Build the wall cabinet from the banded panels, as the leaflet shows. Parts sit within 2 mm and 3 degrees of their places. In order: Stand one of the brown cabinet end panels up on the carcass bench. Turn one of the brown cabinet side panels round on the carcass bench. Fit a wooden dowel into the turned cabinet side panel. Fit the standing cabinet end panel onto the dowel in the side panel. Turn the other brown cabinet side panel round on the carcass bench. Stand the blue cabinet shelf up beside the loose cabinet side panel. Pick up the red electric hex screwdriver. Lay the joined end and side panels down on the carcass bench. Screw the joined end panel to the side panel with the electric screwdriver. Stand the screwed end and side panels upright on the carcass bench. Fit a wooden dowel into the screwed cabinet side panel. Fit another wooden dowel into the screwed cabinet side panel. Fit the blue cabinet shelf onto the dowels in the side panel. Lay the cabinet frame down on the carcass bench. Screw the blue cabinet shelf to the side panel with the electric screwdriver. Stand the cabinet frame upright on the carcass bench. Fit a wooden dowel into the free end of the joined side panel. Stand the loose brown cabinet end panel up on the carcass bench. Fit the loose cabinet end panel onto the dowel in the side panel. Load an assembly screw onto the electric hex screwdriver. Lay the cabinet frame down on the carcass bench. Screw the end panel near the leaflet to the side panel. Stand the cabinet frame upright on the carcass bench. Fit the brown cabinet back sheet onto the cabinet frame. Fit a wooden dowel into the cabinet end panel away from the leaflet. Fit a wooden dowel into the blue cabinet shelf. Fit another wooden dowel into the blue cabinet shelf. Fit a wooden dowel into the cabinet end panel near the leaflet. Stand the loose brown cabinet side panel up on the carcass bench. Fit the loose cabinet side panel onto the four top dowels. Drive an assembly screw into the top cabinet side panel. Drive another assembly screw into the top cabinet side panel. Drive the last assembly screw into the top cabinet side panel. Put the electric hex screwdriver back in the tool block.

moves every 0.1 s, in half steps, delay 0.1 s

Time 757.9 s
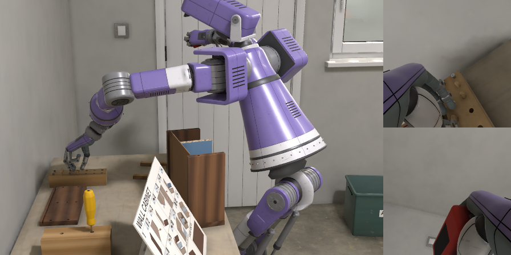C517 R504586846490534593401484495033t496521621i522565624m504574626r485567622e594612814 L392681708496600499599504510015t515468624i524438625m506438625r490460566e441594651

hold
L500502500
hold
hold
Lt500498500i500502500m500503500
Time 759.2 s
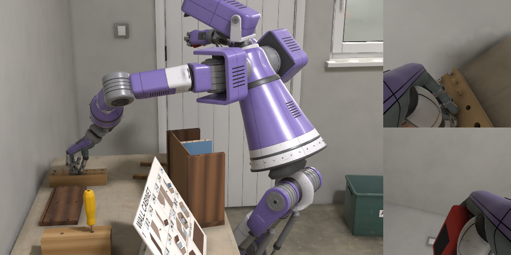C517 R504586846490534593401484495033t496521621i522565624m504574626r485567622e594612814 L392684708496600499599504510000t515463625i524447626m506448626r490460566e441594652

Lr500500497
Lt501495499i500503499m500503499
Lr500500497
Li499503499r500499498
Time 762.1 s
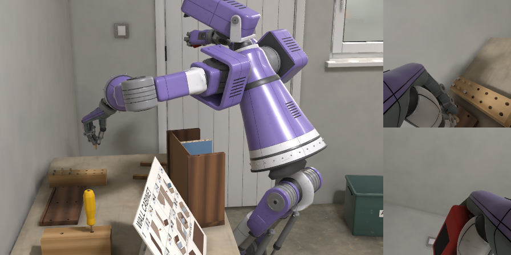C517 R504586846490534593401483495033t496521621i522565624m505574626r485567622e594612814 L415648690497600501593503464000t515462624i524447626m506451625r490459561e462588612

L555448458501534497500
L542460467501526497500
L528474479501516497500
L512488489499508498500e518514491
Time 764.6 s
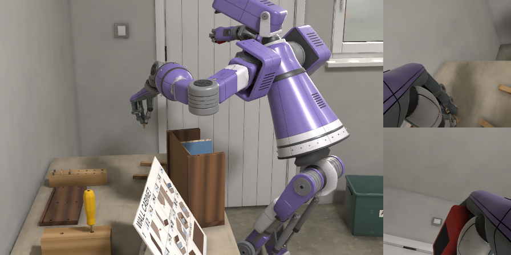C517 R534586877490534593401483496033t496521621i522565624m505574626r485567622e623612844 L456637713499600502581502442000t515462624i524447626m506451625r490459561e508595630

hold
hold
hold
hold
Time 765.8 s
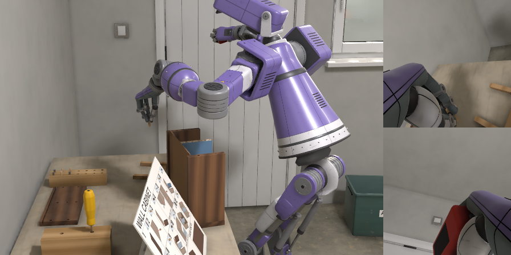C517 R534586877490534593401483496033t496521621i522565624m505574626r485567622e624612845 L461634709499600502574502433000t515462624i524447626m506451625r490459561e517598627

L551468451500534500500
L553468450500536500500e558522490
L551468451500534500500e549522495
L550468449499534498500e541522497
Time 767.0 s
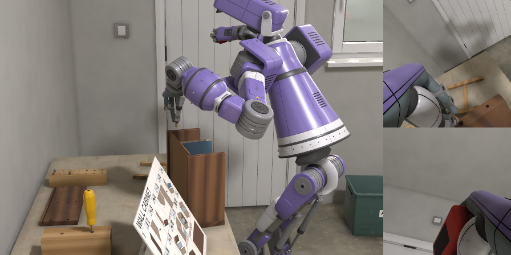C517 R534586877490534593401484496033t496521621i522565624m505574626r485567622e624611845 L486628685499600504526504404000t515462624i524447626m506451625r490459561e546611624

hold
L498504501492500497500
L497510504486500494500
L498512505487500493500
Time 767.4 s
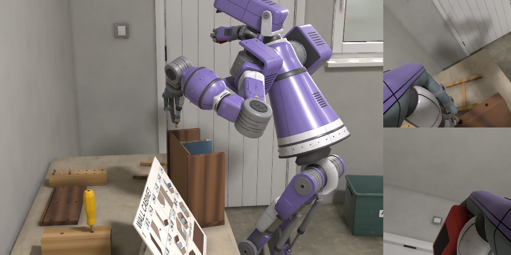C517 R535586877490534593401483496033t496521621i522565624m505574626r485567622e624611845 L486628685501600499526499404000t515462624i524447626m506451625r490459561e545610624

L497510504491500496500
L499510503495500498500
L500510500
L502506499
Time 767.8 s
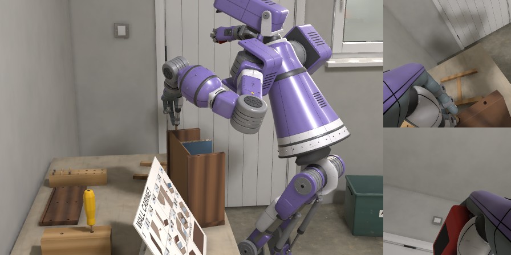C517 R534586877490534593401484496033t496521621i522565624m505574626r485567622e624611845 L485631686504600494526493404000t515462624i524447626m506451625r490459561e541607623

Rt515548480m499482494
L500502500
hold
hold
L500502500
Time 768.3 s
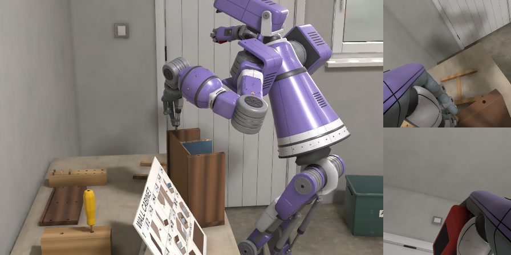C517 R534586877490534593401483496033t497521621i522565624m504574626r485567622e624611845 L485631685503600494526493404000t515462625i524448625m506451625r490459561e542607623

L500504500e499510503
L499506498e501508502
L501506497
hold
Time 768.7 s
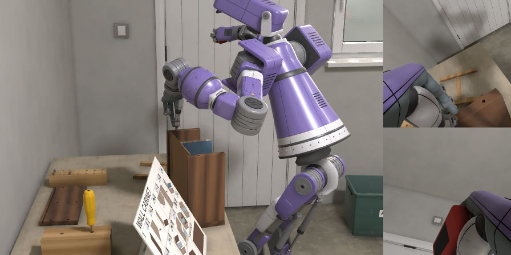C517 R535586877490534593401484496033t497521621i522565624m504574626r485567622e624612845 L485632685503600494526493404000t515462624i524448625m506451624r490459561e542608623

L500504500
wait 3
Lt500505500i501493501m501490502r500501501
Lt500521501i502479502m501472503r500501503
Lt500532500i501470501m502462501r500501505
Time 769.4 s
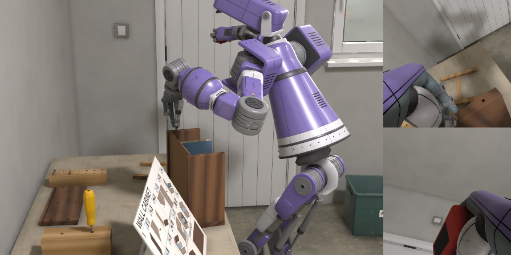C517 R534586877490534593401483496033t497521621i522565624m504574626r485567622e624612845 L485632685503600494526493404004t515464624i524444626m507446625r490459562e542608623

Lt500527500i500471499m499471499
Li498482498m499485498
Lt500506499
hold
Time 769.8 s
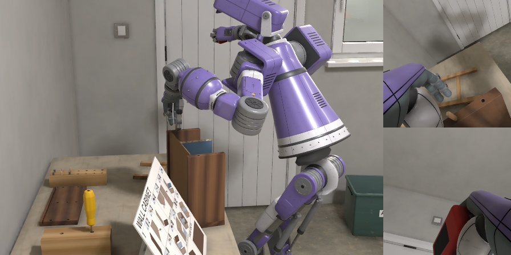C517 R534586877490534593401483496033t497521621i522565624m504574626r485567622e624612845 L485632685503600494526493404068t515494625i524412626m507412625r490460566e542608623

hold
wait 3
L500498500
L500484500
L499472503
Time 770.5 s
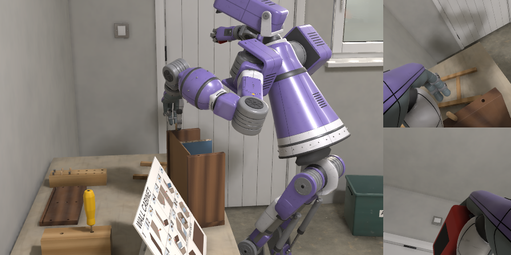C517 R534586877490534593401483496033t497521621i522565624m504574626r485567622e624612845 L485632685503600494526493404070t515496624i523411625m507411625r490460566e542608623

L497478511
L495492521
L494498523
L494500523e477498503
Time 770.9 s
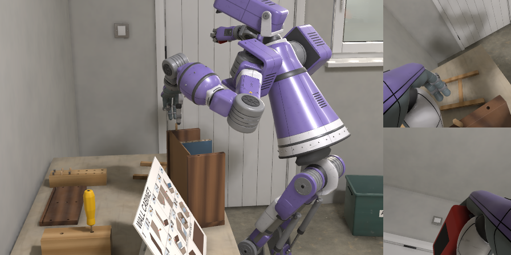C517 R534586877490534593401484496033t497521621i522565624m504574626r485567622e624612845 L485628688503600494526493404070t515496624i523411625m507411625r490460566e538606623

L494502523
L494502523
L494500523
L496500522
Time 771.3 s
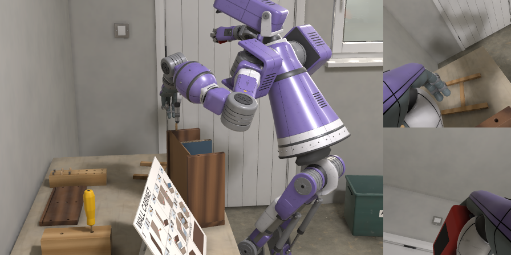C517 R534586877490534593401484496033t497521621i522565624m504574626r485567622e624612845 L483628693504600493526493404070t515496624i523411625m507411625r490460566e534605623

L497502513
hold
hold
hold
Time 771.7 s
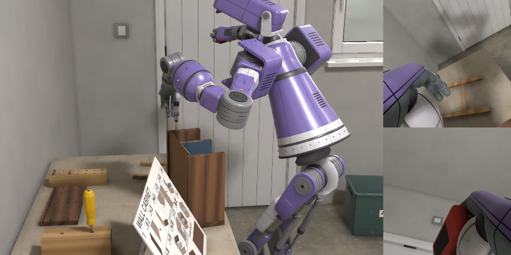C517 R534586877490534593401484496033t497521621i522565624m504574626r485567622e624612845 L483628696504600494526493404070t515496624i523411625m507411625r490460566e531604624

Rr502494499
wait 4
L500508500
L498516501
L498518501
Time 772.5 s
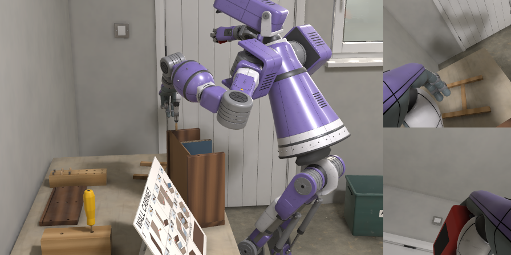C517 R534586877490534593401484496033t497521621i521565624m504574626r484567622e624612845 L483629696504600494526493404070t515496624i523411625m507411625r490460566e531604624

L500518500502500499500
L502522499e508510503
L499526498t501498501e508512503
L499530498
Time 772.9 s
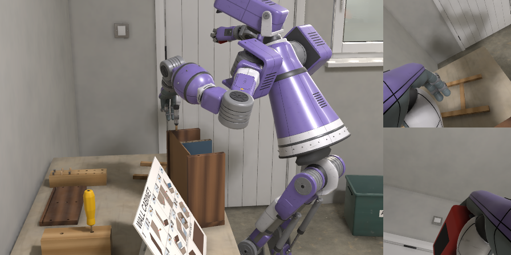C517 R535586877490534593401483496033t497521621i521565624m504574626r484567622e624611845 L483632696504600493527493404072t514497624i523411625m507411625r490460566e532604624

L501532497t501497501
L501534497t501495501
L500538496t502493501
L500534496
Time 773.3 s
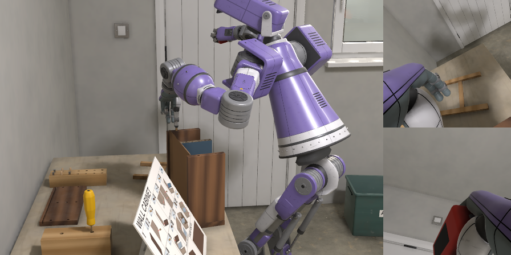C517 R535587877490534593401483496033t497521621i521565624m504574626r484567622e624612845 L483634697504600491527491404074t513500624i523411625m507411625r490460566e531604624

Lt503492502
Lt504491502
Lt504490502
L501526493509500500500t503491501i500503500m500503500
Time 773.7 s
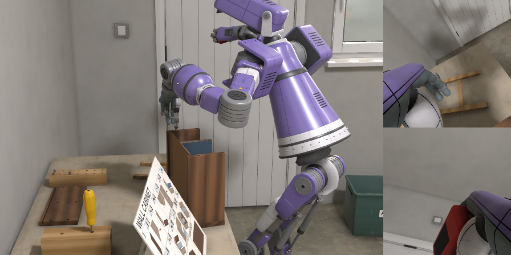C517 R535587877490534593401483496033t497521621i521565624m504574626r484567622e624612845 L483635697504599490527489404075t513501624i523411625m507411625r490460566e530603624

L502508495t502488501i500508500m500508500
L501486497509500500500t502485501i500512500m500512500
L500462500506500499500t502486501i500512500m500512500e493508504
L494448505503498501500t501501500i500512500m500512500
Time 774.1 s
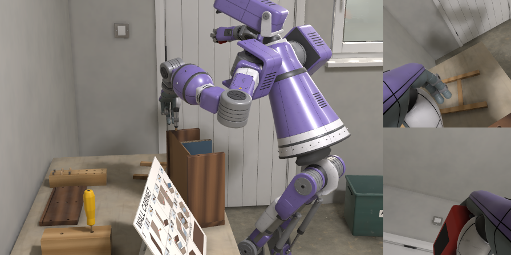C517 R534587877490534593401484496033t497521621i521565624m504574626r484567622e624612845 L483634696504599490526489404060t514494624i523418625m506419625r490460566e531603623

L468468517501486502500i500512500m500512500
L443498525501474502500i500512500m500512500
L429524528502468504500t501484499i500503499m500503499r500500499
L423536529503464505500t500497500i500502500m500501500r499500500e459482512
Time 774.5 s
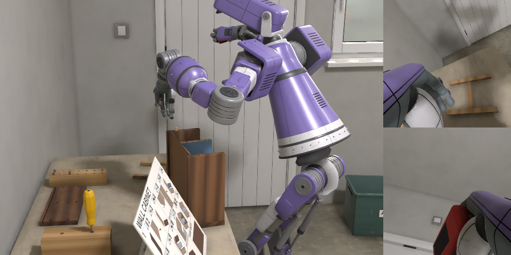C517 R535586877490534593401483496033t497521621i521565624m504574626r484567622e624612845 L476627700505599491536490407045t515494624i523434626m507434625r490460566e523600625

L421540530503464505500t500495500i500503500m500502500r500500501e455488517
L424538531502464504500t500495500r500500501
L424538531503464505500t500487500
L422542532503464505500t500486500
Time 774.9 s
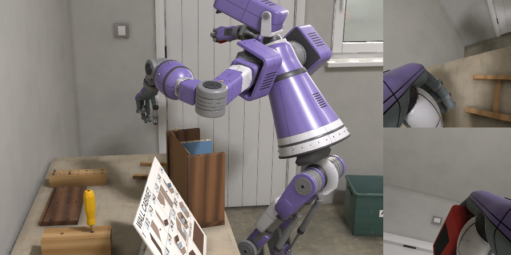C517 R534586877490534593401483496033t497521621i521565624m504574626r484567622e624612845 L459635706505600494560492420032t515485625i523438625m506437625r490460567e512596629

L422540532501464506500t500491499i500503499m500503499r500500499
L424540531501466506500t502475492i498512496m499512495r500500497
L422540532503464505500t500498500i500499500m500500501r500500499
L422542532503464505500t500499500i500499501m500499501
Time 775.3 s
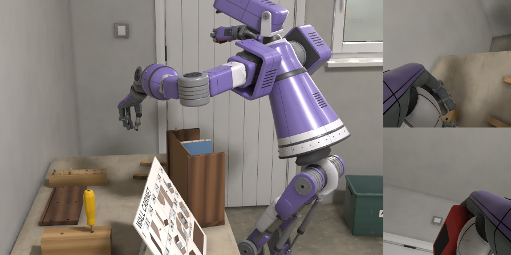C517 R534586877490534593401484496033t497521621i521565624m504574626r484567622e624612845 L442644713503600496579495439009t516467623i523443624m506442623r490460565e499590636

L424540531502464504500t501489497i500503499m500503499r500500499
L424540531502464504500t499503502i501497501m500497501r500500501
L422540532501464506500
L424540531501464506500t499510503e447490577
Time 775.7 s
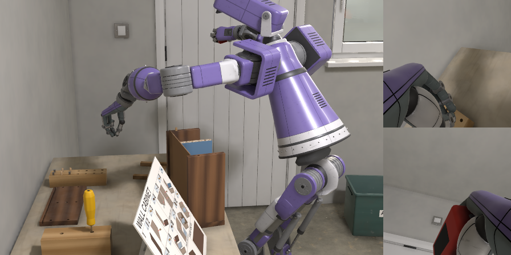C517 R534586877490534593401484496033t497521621i521565624m504574626r484567622e624612845 L425653720502600498593497463000t516458621i523444624m506444623r490460565e486586650

L422540532503464505500e448492588
L422536532503464505500
L425538530500466504500
L429538528500468504500
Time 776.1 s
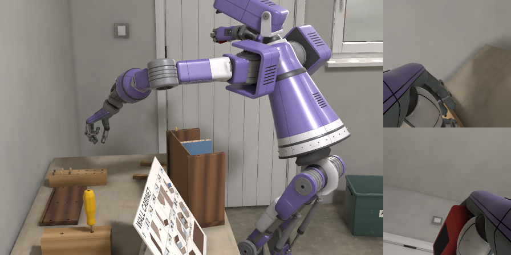C517 R534586877490534593401483496033t497521621i521565624m504574626r484567622e624612845 L408661727500600500599500489014t515468624i524439625m506439625r490460566e475585668

L448528522502474504500
L465518516502482504500
L483508507
L496502502499498503500
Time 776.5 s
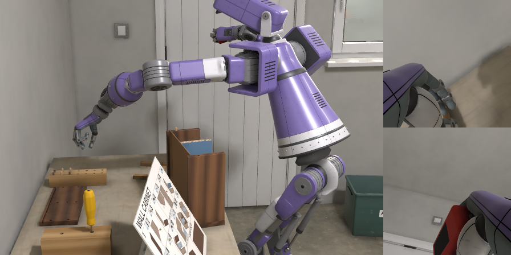C517 R534586877490534593401484496033t497521621i521565624m504574626r484567622e624612845 L396668732498600500600502509014t515468624i524439625m506439625r490460566e470590684

hold
L500502500
hold
L500500500
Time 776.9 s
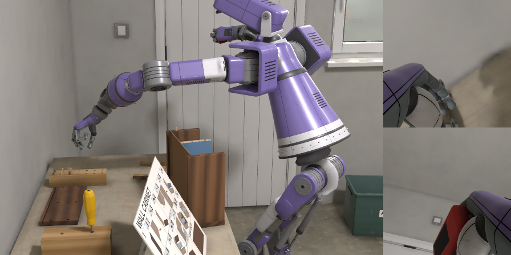C517 R534586877490534593401483496033t497521621i521565624m504574626r484567622e624612845 L395668732497600500599503510014t515468624i524439625m506439625r490460566e470590685

B499505500
B499513500
B498520501
B497526501
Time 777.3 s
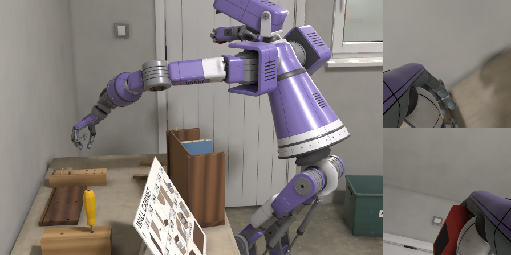C517 R534587876490535593401483496033t497521621i521565624m504574626r484567622e623612843 L394668731497600500599503510014t515468624i524439625m506439625r490460566e469590683

B496530501
B496529500
B497525500
B498519500
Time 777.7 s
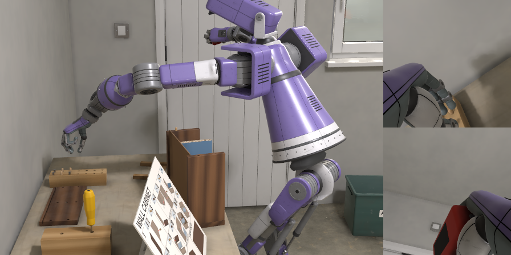C517 R526586864490534593401484496033t497521621i521565624m504574626r484567622e616612833 L387668719497600500599503510014t515468624i524439625m506439625r490460566e462590672

B499511501
hold
hold
hold
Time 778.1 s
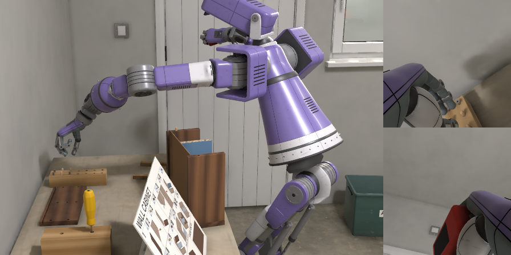C517 R522586859490534593401484496033t497521621i521565624m504574626r484567622e612612828 L383668714497600500599503510014t515468624i524439625m506439625r490460566e459590667

hold
hold
L499520498
L500538500
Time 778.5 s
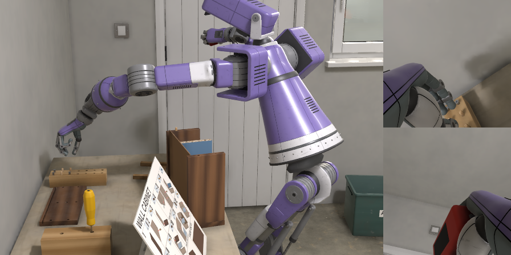C517 R523586860490534593401483496033t497521621i521565624m504574626r484567622e612612828 L384668714497600500599503510014t515468624i524439625m506439625r490460566e459590667

L500540500
L499530498
L500516500
L500504500
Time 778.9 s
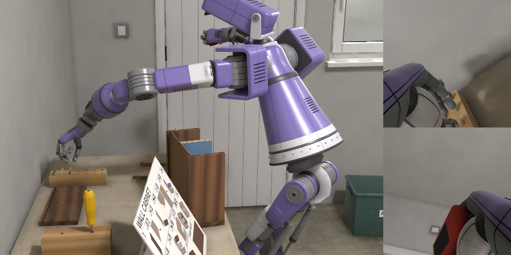C517 R523586860490534593401484496033t497521621i521565624m504574626r484567622e612612828 L384676714497600500599503510014t515468624i524439625m506439625r490460566e459594670

hold
hold
L500514500
L501524502498502501500
L501526502
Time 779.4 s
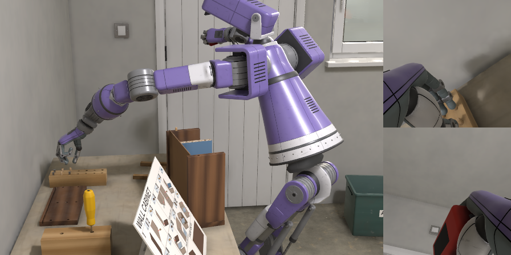C517 R523586860490534593401483496033t497521621i521565624m504574626r484567622e612612828 L384678714497600500599503510014t515468624i524439625m506439625r490460566e459595671

L500522500
L500520500
L500516500
hold
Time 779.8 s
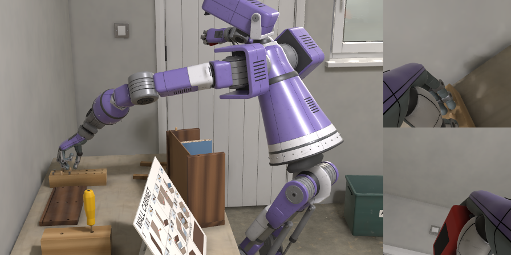C517 R523586860490534593401484496033t497521621i521565624m504574626r484567622e612612828 L384683715497600499600504509014t515468624i524439625m506439625r490460566e459598673

L500504500
hold
hold
Lt500497500i500503500m500503500
Lt500494500i500505500m500505500
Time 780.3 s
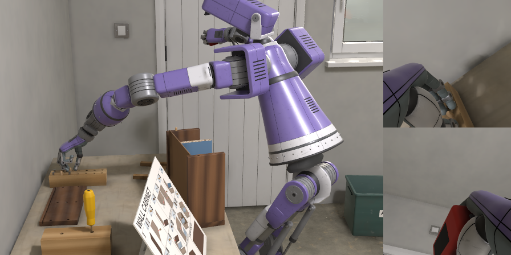C517 R523586860490534593401483496033t497521621i521565624m504574626r484567622e612612828 L384684715496600499600504509014t515468624i524439625m506439625r490460566e459599673

Li500506500m500506500
Lt500495500i500506500m500506500
Lt500496500i500506500m500506500
Lt500495500i500505500
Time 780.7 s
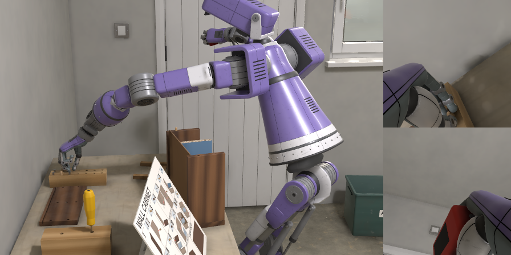C517 R523586860490534593401484496033t497521621i521565624m504574626r484567622e612612828 L384684715496600499600504509002t515462624i524445626m506445626r490460566e459599673

Lt500497499i499502499m500501499
Lt500496498i499502498m500501498r500500498
Lt500494498i499504498m500504498r500500497
Li499505499r500500497
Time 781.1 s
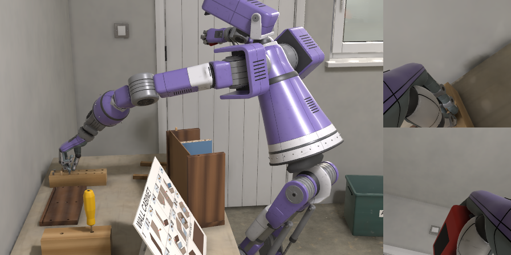C517 R523586860490534593401484496033t497521621i521565624m504574626r484567622e612612828 L384684715496600499600504509000t515461624i524447626m506447625r490460566e459599673

Lr500500497
hold
hold
L500492500
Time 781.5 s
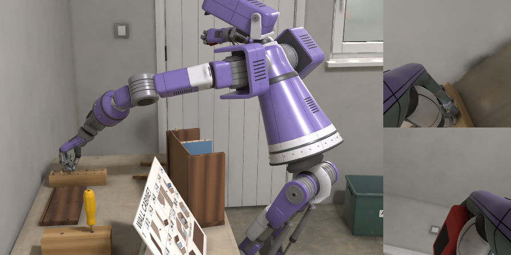C517 R523586860490534593401484496033t497521621i521565624m504574626r484567622e612612828 L384684715496600499600504509000t515460624i524448626m506449625r490460562e459599673

L500486500
L499484498
L502484499
L500484500e498484496
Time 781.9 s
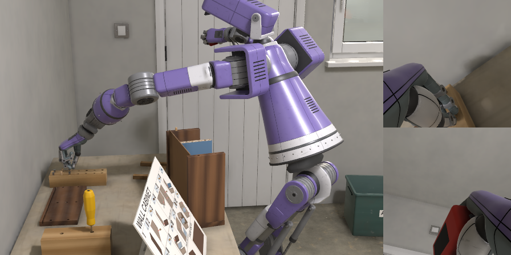C517 R523586860490534593401483496033t497521621i521565624m504574626r484567622e612612828 L384682714496600499600504509000t515460624i524448626m506449625r490460561e459598672

L500486500
L500492500
L500496500
hold
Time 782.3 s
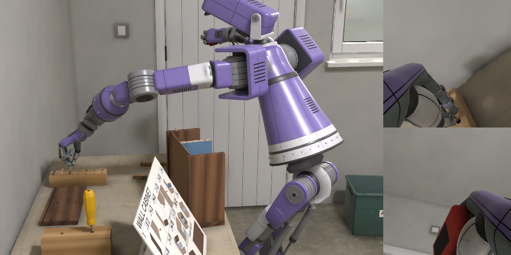C517 R523586860490534593401484496033t497521621i521565624m504574626r484567622e612612828 L384679715496600499600504509000t515460624i524448626m506449625r490460561e459596671

hold
L502480499
L507458496500502500500
L525442487500512500500
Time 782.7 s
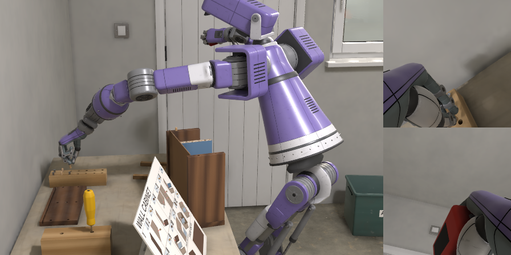C517 R523586860490534593401484496033t497521621i521565624m504574626r484567622e612612828 L384676715496600499600504509000t515460624i524448626m506449625r490460561e459595671

L544438480500522500500
L558436473502530499500
L568440470501534497500
L569444469499536498500
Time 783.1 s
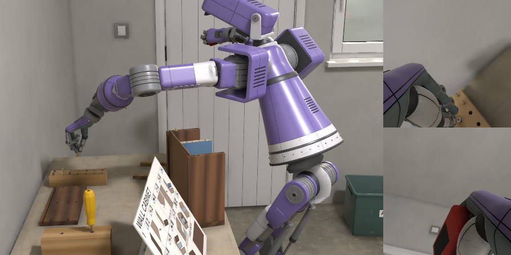C517 R523586860490534593401483495033t497521621i521565624m504574626r484567622e612612828 L394662710496600500600504491000t515460624i524448626m506450625r490460561e463588654

L571442468499536498500
L569444469501536497500
L569444469501536497500
L569444469499534498500
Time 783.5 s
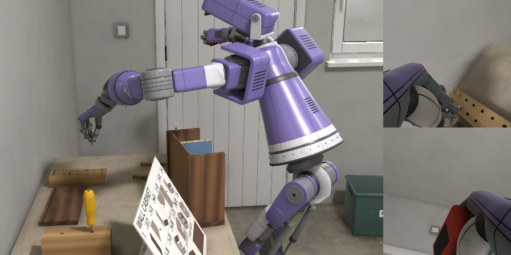C517 R523586860490534593401483496033t497521621i521565624m504574626r484567622e612612828 L410650703497600501594503465000t515460624i524448626m506450625r490460561e473586634

L569444469498534496500
L568444470500534496500
L561450473501532497500
L545464479499524498500e537520476
